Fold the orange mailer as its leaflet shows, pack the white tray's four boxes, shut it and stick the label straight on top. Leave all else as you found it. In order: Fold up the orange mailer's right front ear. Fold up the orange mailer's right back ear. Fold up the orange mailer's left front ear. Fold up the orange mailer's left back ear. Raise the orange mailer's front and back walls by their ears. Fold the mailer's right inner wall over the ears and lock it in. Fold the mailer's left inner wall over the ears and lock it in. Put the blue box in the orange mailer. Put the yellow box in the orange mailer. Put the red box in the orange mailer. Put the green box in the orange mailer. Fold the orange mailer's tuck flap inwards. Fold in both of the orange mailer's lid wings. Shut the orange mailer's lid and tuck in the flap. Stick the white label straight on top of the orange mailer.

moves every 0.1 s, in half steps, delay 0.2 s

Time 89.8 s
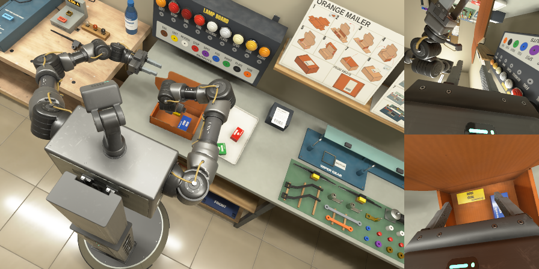C562 R529822447518586548593500464100e569728406 L502783471594500465535499594040e389772448

R614498429494502501500e616484437
R613496431495504504500e614486429
R611498434493504503500
R615500439493504503500
R616500452491506503500
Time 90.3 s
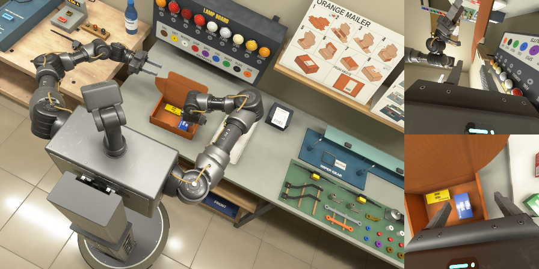C562 R557820430518588544592501461100e597724390 L502783471594500465535499594040e389772448

R613502467488508507500
R611502485486510507500
R611504499483510508500e547492428
R612504516480512508500 Le499496502
R611504528480514508500
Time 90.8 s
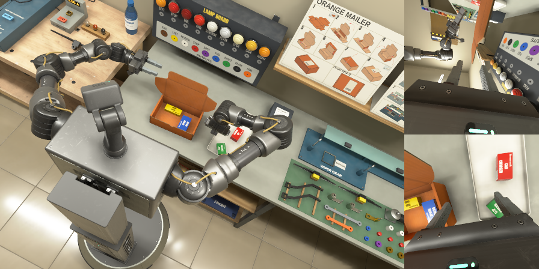C562 R585821421516593534590501456100e618725366 L502783471594500465535499594040e389772448

R612506531479516510500
R606506529479514510500
R569502519487510506500
R529500510
hold
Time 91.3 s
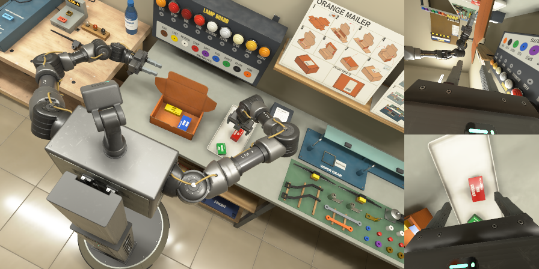C562 R612822428510598516584500446100e619725365 L502783471594500465535499594040e388771448

hold
R498498499
R500516500500500500496
R502546501
R500570500
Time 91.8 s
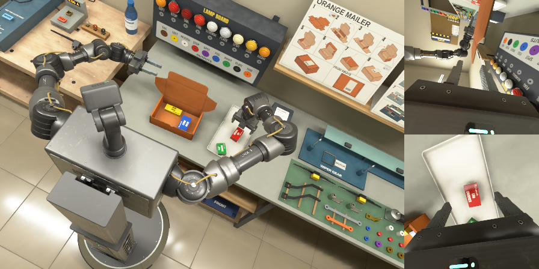C562 R614822428511598515583499445100e618725365 L502783471594500465535499594040e388771448

R500572500500502500496
R498566499500502500496
R500558500500500500496
R498544499502500501496
R498522499502500501496
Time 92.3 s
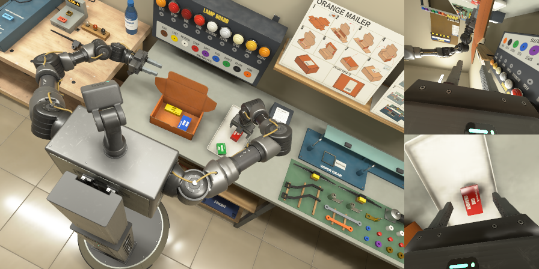C562 R614838428511598514583499444090e617736369 L502783471594500465535499594040e388772448

R500504500501500498496
R501498498500500500496
R500498500500500500496
R500500500500500500496
R500500500500500500496
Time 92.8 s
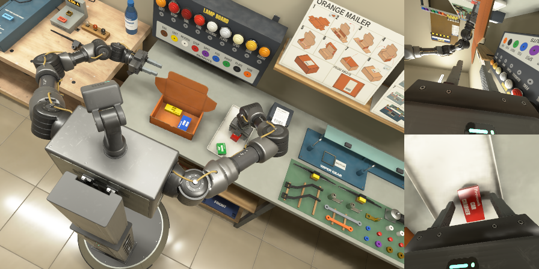C562 R614842428510598515583500444080e617738369 L502783471594500465535499594040e388772448

R501500498500500500496
R500500500500500500496
R500500500500500500496
R498500499500500500496
R498498499500500500496
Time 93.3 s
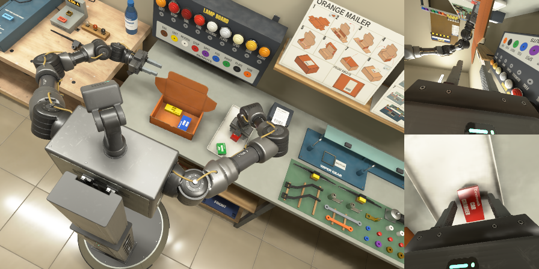C562 R614842428510598515583500444070e617738369 L502783471594500465535499594040e388772448

R500498500500500500496
R500500500500500500496
R500500500500500500496
R500500500500500500496
R500500500500500500496
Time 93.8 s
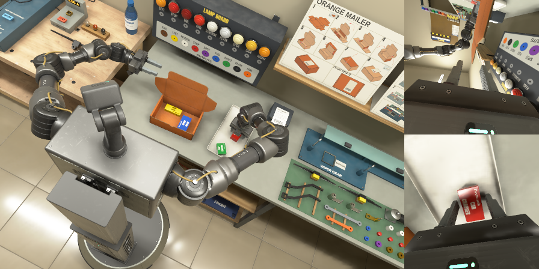C562 R614842428510598515583500444060e617738369 L502783471594500465535499594040e388772448

R500500500500500500496
R500500500500500500496
R500500500500500500496
R500500500500500500496
R500500500500500500496
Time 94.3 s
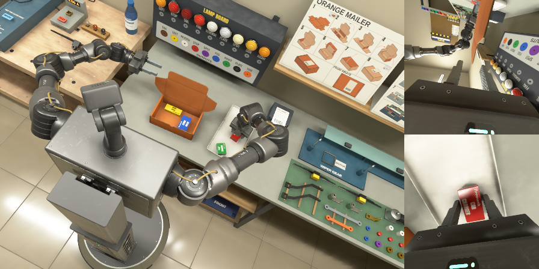C562 R614842428510598515583500444050e617738369 L502783471594500465535499594040e388772448

R500498500500500500496
R498498499500500500496
R498500499500500500496
R501500498500500500496
hold
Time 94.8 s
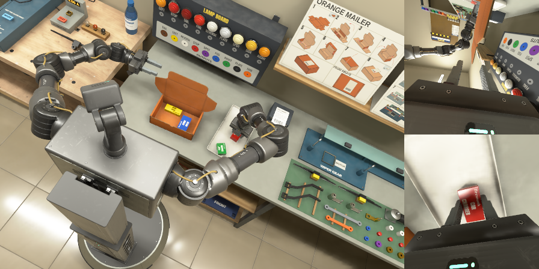C562 R614842428510598515583500444042e617738369 L502783471594500465535499594040e388772448

R500500500500500500496
R500496500
R500464500
R499426502e507446490
R490408501500498500500
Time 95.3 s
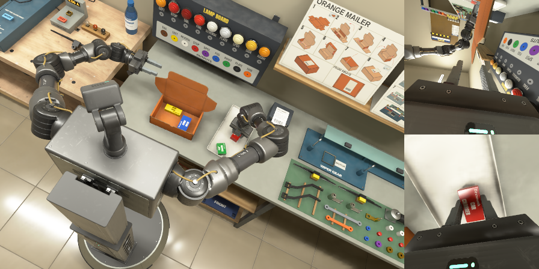C562 R614842428510598515583500444041e617737368 L502783471594500465535499594040e388772448

R476416493500496500500
R447436486500492500500
R421454479500488500500
R399474472498486499500
R385482472499484502500
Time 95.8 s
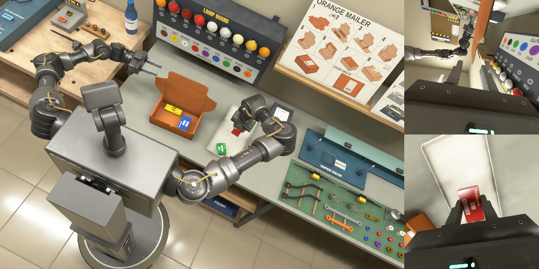C562 R607823426510598516585500447041e618724365 L502783471594500465535499594040e388771448

R376490478499484502500e471486541
R375492489499486502500e458486556
R384496502500490500500e446490567
R390496514500492500500
R395500524499494502500
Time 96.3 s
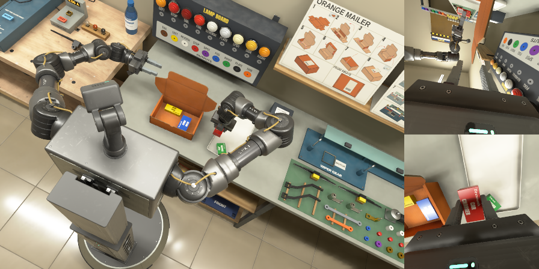C562 R578819422508598517591500458041e610721376 L502783471594500465535499594040e388771448

R397500533499496502500
R398502538500496500500
R399502541
R398502543502496501500e410502560
R398502543
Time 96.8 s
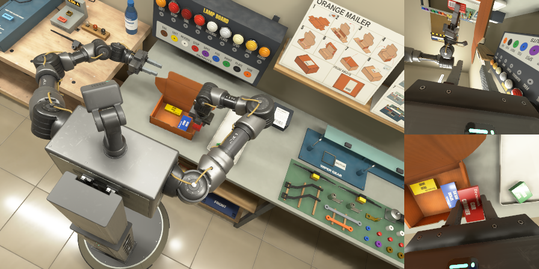C562 R550819430507598517593500462041e592722394 L502783471594500465535499594040e388771448

R398500543
R404502540500498500500
R435500526
R471500512
hold
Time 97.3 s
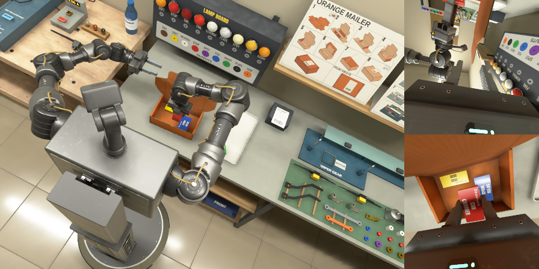C562 R527820440507598517593500464041e570724405 L502783471594500465535499594040e388771448

hold
hold
hold
hold
hold
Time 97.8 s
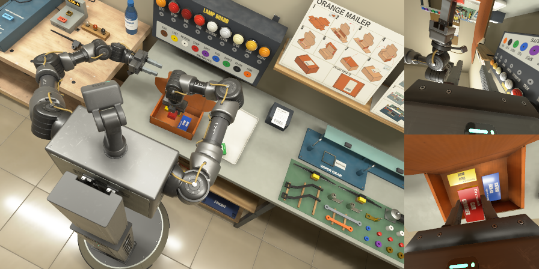C562 R526820440506598517593500464041e570724405 L502783471594500465535499594040e388771448

hold
R500526500
R500554500
R498572499
R498570499
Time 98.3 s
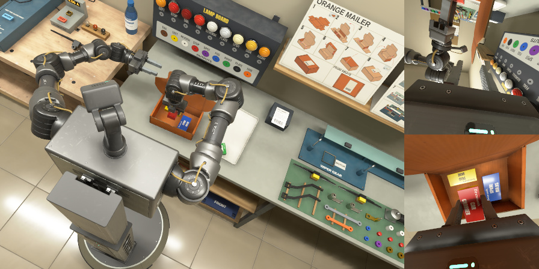C562 R526823440506598517593500464041e569728406 L502783471594500465535499594040e388771448

R499558497
R501546498
R499536497
R498534499
R500522500
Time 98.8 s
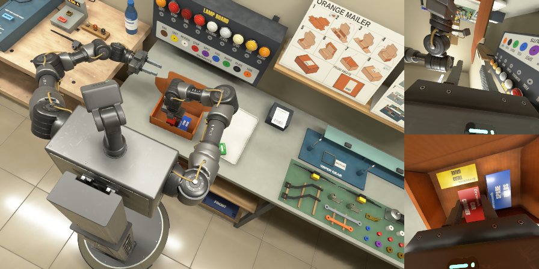C562 R525838440506598517593500464041e568739406 L502783471594500465535499594040e388771448

hold
hold
hold
hold
R500500500500500500511
hold
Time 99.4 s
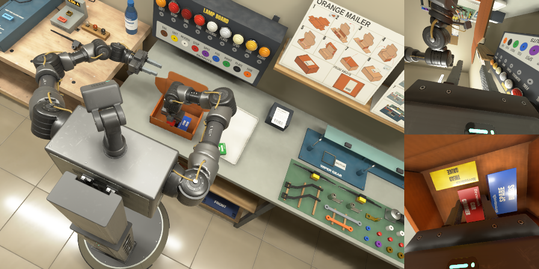C562 R525842440506598517593500464041e567741406 L502783471594500465535499594040e388771448

hold
hold
R501492498
R500460500e504464501
R502424501e507436500 Le500500500
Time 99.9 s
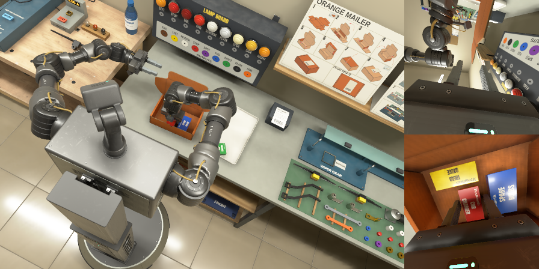C562 R525841440506598517593500464052e567741406 L502783471594500465535499594040e388771448

R506406499
R516412494
R548440482497496501500
R581466468497494501500
R609486455497492501500
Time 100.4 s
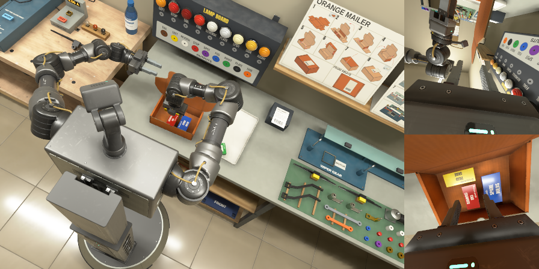C562 R529822439506598517594500465052e573726404 L502783471594500465535499594040e388771448

R617494450497492501500
R620496450497492501500e605484428
R617498450497492501500
R610498450497490501500
R607500451497486501500
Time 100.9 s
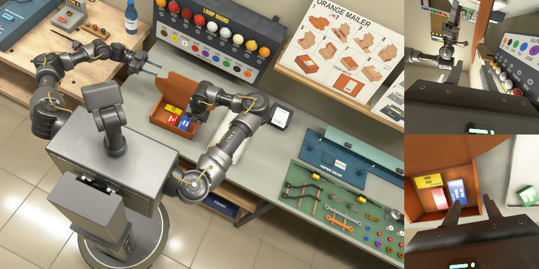C562 R557820427504599516596500472052e599722388 L502783471594500465535499594040e388772448

R606502445494478501500
R608504437492468502500e572496406
R603508431489454502500e561494408
R587508433487448501500
R553506456490462501500
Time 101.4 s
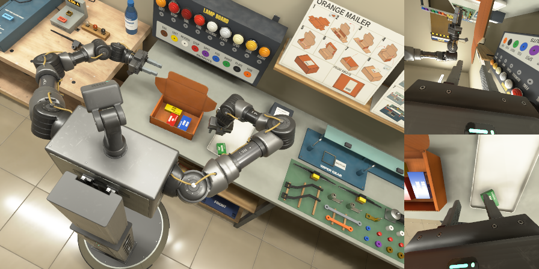C562 R584821412500599511600501495052e618721365 L502783471594500465535499594040e388771448

R521502483
hold
hold
hold
R500510500500500500509
